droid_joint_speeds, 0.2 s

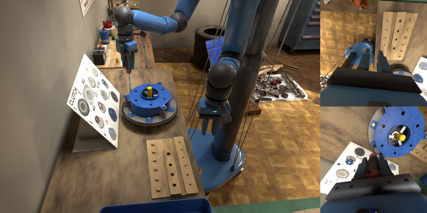R joints -34 29 83 0 -112 -6, 507 73 261, 0 0 -100, -64 77 0, 33. L joints 61 -9 122 0 -112 -159, 223 472 202, 1 2 -100, 99 -14 1, 24. Torso joints 836. Base. Camera 458 990 742, -9 -78 -63, -99 10 1

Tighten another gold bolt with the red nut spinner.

[-0.01, 0.09, -0.14, 0.03, 0.09, -1.08, 1.00, 0.00, 0.00, -0.01, 0.00, 0.00, 0.00, 0.74, 0.000, 0.000, 0.000, 0.00]
